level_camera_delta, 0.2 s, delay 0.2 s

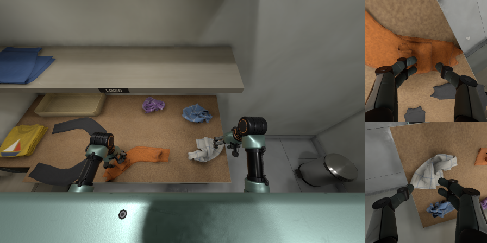R 202 646 260, -17 98 9, -98 -18 9, 49, tips 0 -34 146, 12 32 146, -12 32 146. L -365 771 213, -10 99 -12, -65 -16 -74, 38, tips 0 28 145, 12 -27 146, -12 -27 147. Base. Head 0 58. Camera 1618, 0 85 53, 100 0 0

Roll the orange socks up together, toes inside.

R500500500t500500500i500500500m500501500 L516502524510500492501t500500500i500500500m500500500 B500500500 E500500
